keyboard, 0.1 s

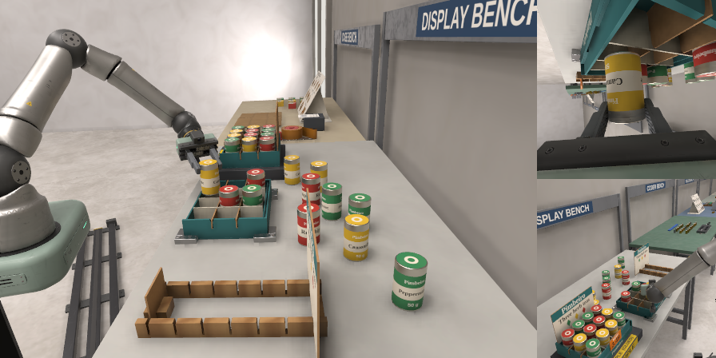R -179 316 920, 42 37 -83, 89 0 45, 50. Base. Camera 449, -2 36 93, 100 5 0

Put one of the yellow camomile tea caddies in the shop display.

> f12 x10
